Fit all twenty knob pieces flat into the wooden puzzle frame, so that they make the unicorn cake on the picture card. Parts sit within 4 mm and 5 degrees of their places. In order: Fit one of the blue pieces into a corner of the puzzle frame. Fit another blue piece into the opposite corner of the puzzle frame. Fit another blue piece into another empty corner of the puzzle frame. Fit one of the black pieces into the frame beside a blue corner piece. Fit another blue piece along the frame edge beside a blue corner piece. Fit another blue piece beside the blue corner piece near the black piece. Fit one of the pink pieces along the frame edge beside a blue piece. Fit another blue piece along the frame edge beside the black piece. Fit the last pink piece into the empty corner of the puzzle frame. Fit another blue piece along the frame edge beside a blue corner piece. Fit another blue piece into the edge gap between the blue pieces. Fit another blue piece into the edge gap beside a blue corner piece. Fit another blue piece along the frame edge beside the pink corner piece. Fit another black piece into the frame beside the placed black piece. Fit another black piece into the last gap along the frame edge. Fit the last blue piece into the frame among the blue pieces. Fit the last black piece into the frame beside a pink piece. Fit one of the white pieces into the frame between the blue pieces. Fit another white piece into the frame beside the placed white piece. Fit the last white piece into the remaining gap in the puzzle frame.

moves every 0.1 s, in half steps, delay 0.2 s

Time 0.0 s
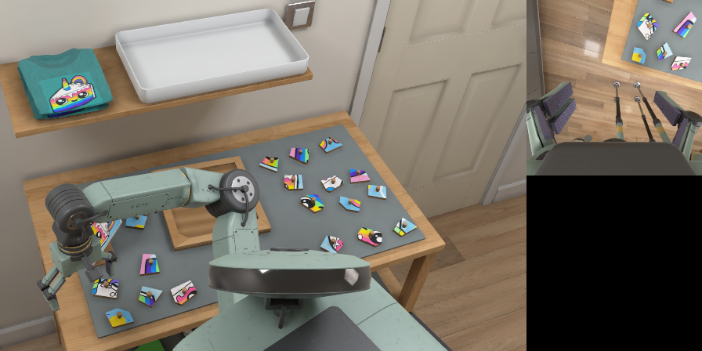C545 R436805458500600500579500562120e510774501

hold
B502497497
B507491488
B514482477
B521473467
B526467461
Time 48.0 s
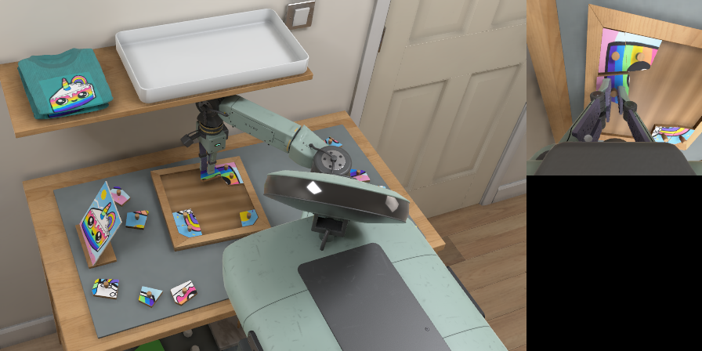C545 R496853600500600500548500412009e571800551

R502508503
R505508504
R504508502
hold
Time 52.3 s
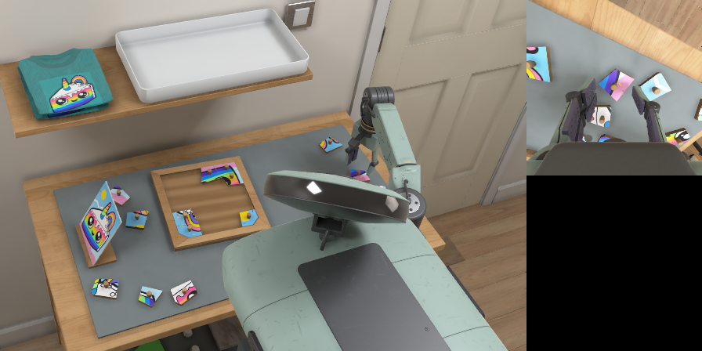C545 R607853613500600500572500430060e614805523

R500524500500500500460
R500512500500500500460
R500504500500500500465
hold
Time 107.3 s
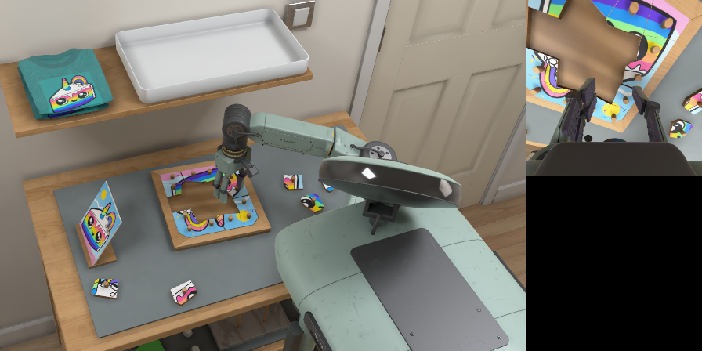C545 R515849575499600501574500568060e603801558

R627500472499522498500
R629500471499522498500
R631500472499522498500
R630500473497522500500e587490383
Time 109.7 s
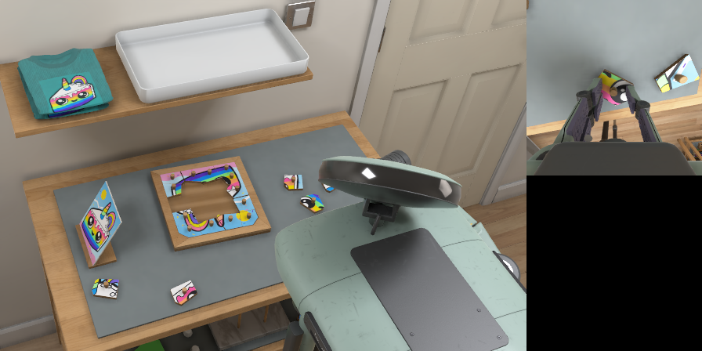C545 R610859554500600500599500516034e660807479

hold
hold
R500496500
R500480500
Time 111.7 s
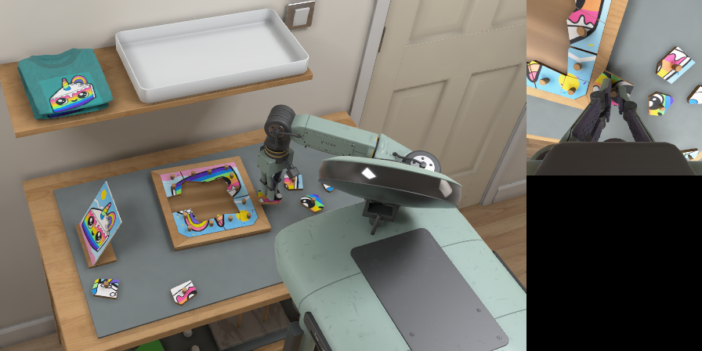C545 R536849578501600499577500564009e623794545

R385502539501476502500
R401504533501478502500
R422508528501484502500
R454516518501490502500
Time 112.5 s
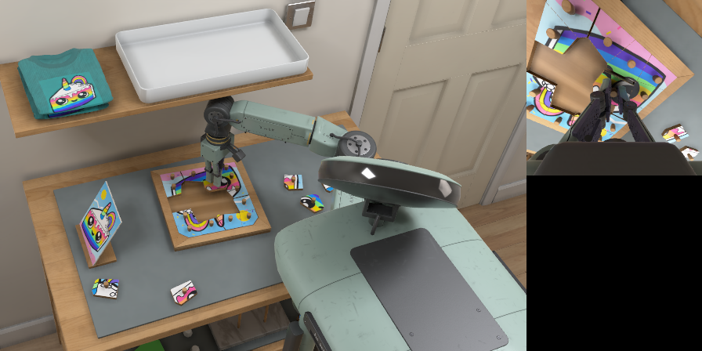C545 R501852589501600499558500581009e587797562

R503500500
hold
R501504502
R501508502
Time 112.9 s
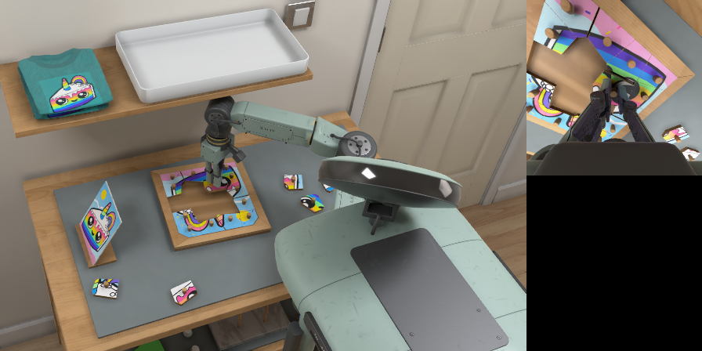C545 R502852589500600500558500581009e587797562

R501510502
R500510500
R501508502
R503508505
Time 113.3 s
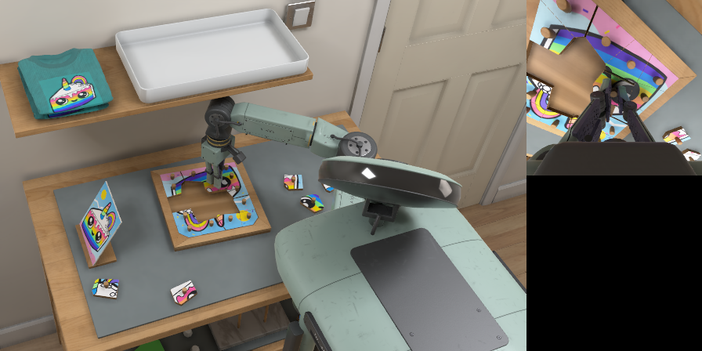C545 R502854590500600500558500581009e588798563

R503508505
hold
R501504502
hold
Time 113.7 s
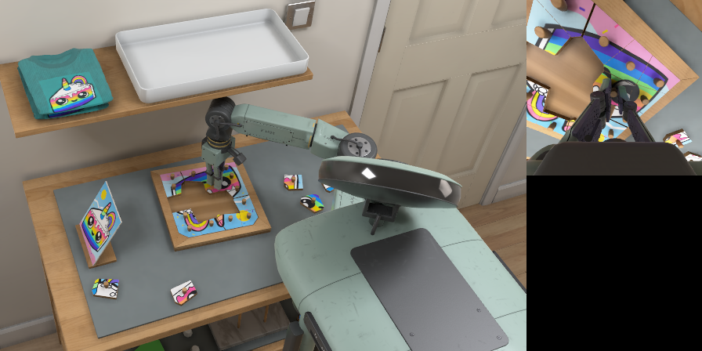C545 R502856590500600500558500581009e588799563

hold
hold
R501502502500500500510
hold
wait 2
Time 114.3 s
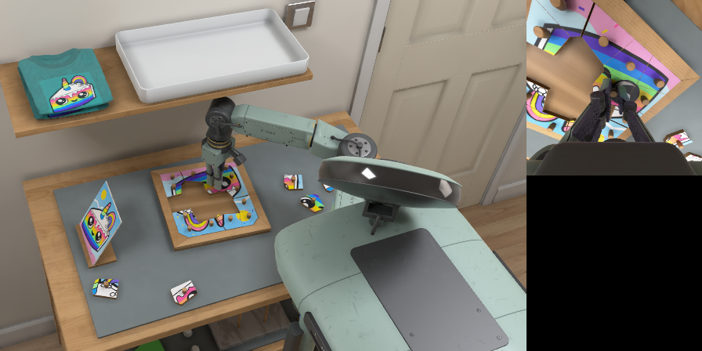C545 R502856590500600500558500581010e588799563

R499488498
R499468498
R508460501500502500540
R527470503500506500500
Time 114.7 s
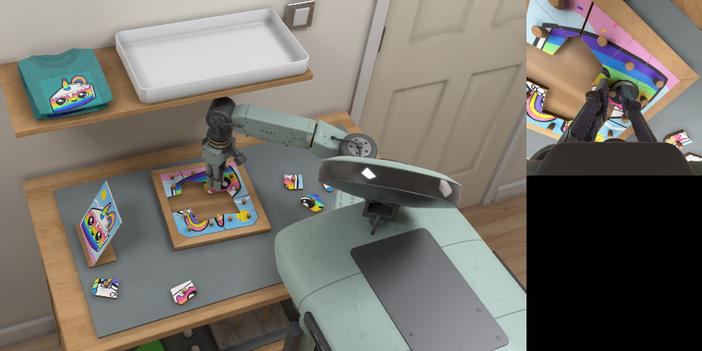C545 R502855590500600500558500581019e588799563

R557484512500512500500
R591494519500520500500
R618500525500526500500
R626500527500526500500e595494458
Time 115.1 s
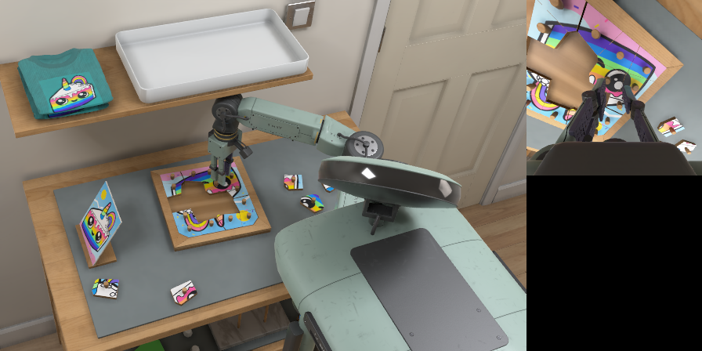C545 R508849591500600500562500579031e593796561

R632500528500528500500
R629500524500528500500
R616502523499526498500
R600504521499522498500
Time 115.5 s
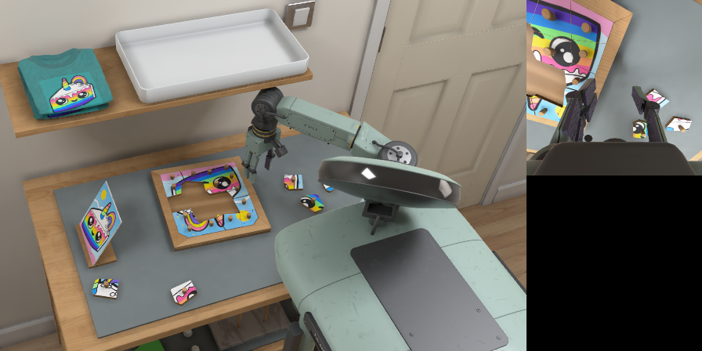C545 R535849597500600501576500565059e614795552

R574510514499516498500
R539520507
R512522504
R501512502
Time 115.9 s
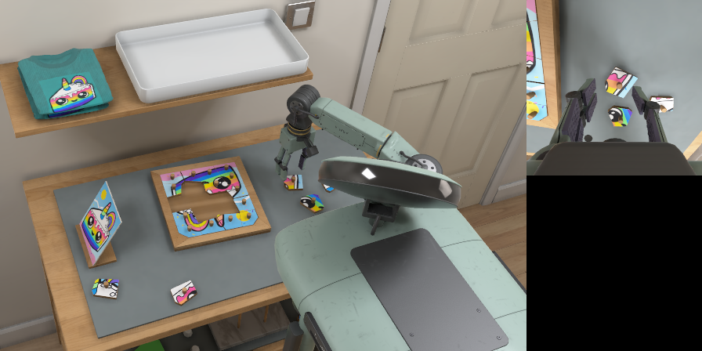C545 R556850601499600500586500551059e626796544

hold
hold
R499514498500502500465
R499528498
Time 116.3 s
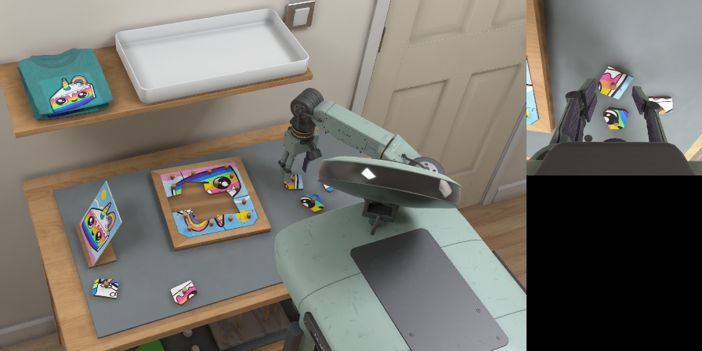C545 R558853602500600500586500551059e627798543

R500532500500500500500
R500524500500498500460
R500512500500500500460
R500504500500500500466
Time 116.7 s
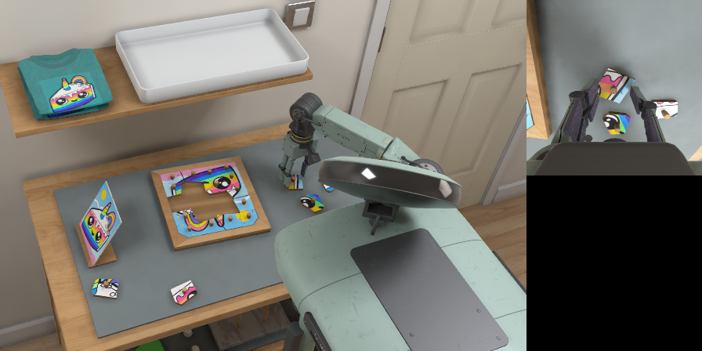C545 R558857602500600500586500550049e627800544

hold
hold
hold
hold
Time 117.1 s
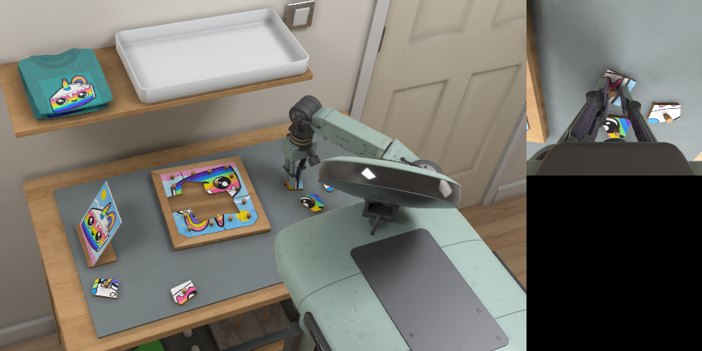C545 R558859602500600500586500551014e627801544

hold
R500498500500500500497
R500482500
R499466498500502500500
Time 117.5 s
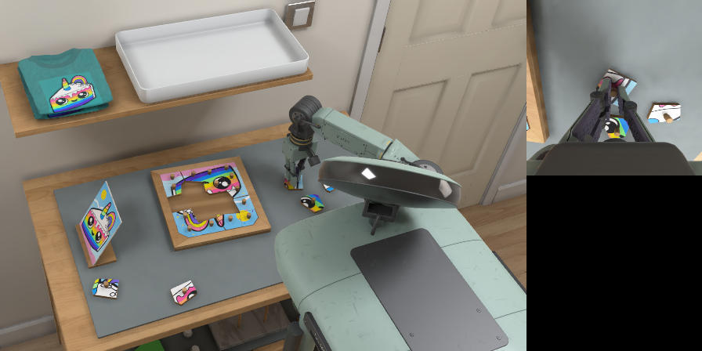C545 R558859601500600500586500551010e627801544

R489456495500512500500
R474452491500526500500
R451470483500548500500
R431490475500568500500
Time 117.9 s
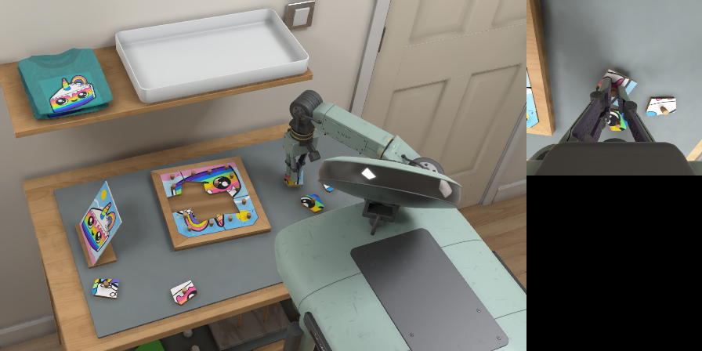C545 R557853601500600500588500547009e627798544

R421500470500580500500
R414500468500588500500
R414500468500590500500
R411500467501590502500e446490528
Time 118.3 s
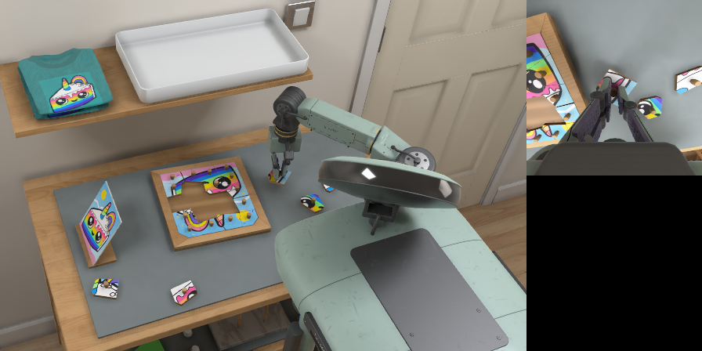C545 R544849596500600500600500504009e620792547

R414500468501590502500e445498529
R415500469501590502500e442492526
R415500469500590500500e439504528
R415500469500588500500e435502526
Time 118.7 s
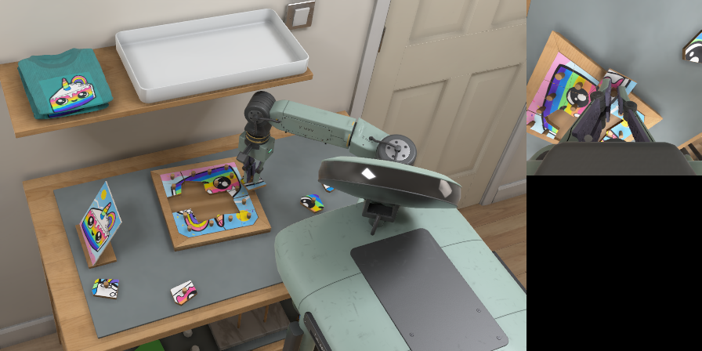C545 R525849589500600500581500441009e608788553

R415500469501588502500e434500521
R415498469501588502500e432506521
R411500467500592503500e427502517
R411502467501590502500e426492510
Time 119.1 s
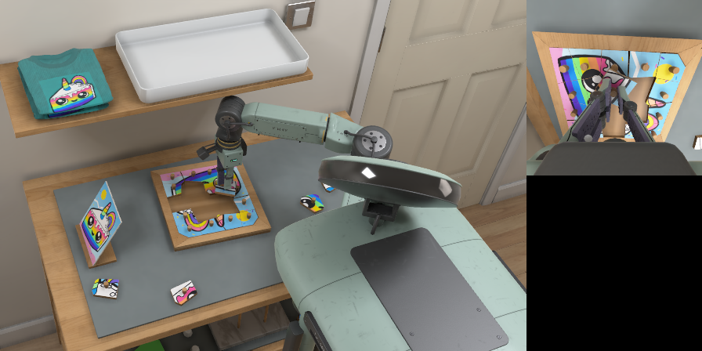C545 R507849582501600500528500404009e593788558

R421500470501584502500e428508512
R427500473501578502500e435510509
R441504478500564500500
R454506483500548500500
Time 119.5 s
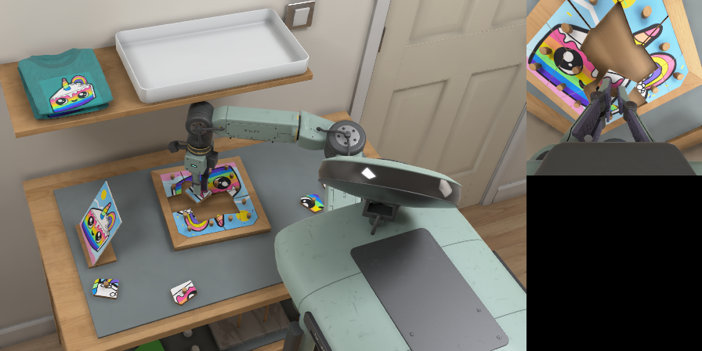C545 R488849575500600500463500407009e577788561

R474514491501526502500
R490520497501510502500
R499514498
hold
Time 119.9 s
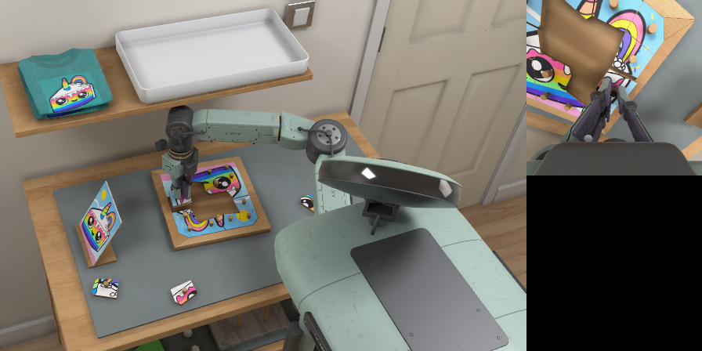C545 R478851572501600500432501426009e567788562

hold
hold
R500502500498498501500
R500504500498494501500
R500508500500494500500
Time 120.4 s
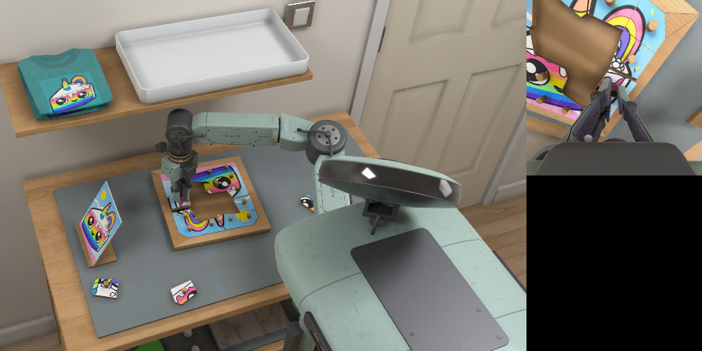C545 R478853572500600501432501427009e567789562

R500510500500496500500
R500510500
R499508498
R498508497
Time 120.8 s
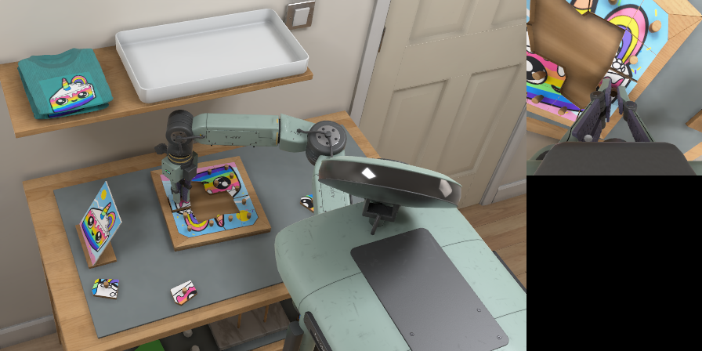C545 R477854571500600500434500425009e567790562

R499506498
R500504500
hold
hold
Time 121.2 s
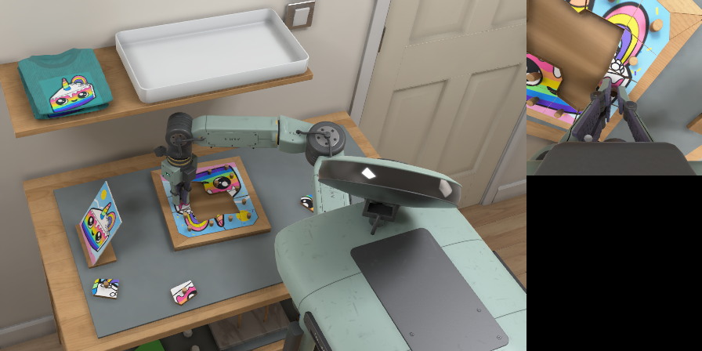C545 R477856571500600500435500424009e567791562

R500500500500500500509
hold
hold
hold
